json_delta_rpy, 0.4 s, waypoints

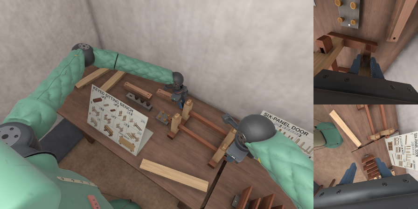R 593 -241 531, 14 1 -99, 99 0 14, 58. L 827 155 151, 5 -32 -95, 99 13 1, 29. Base. Camera 234 -222 1193, 38 40 -83, 71 -70 -1

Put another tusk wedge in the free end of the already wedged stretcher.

{"right": {"position": {"x": 3.8, "y": 13.4, "z": -7.0}, "rotation": {"roll": 0.8, "pitch": 0.2, "yaw": 0.3}, "grip": 0.30}, "left": {"position": {"x": -0.4, "y": 2.7, "z": 16.1}, "rotation": {"roll": 0.0, "pitch": 0.0, "yaw": -0.2}}, "base": {"forward": 0.0, "left": 0.1, "turn_left": 0.0}}
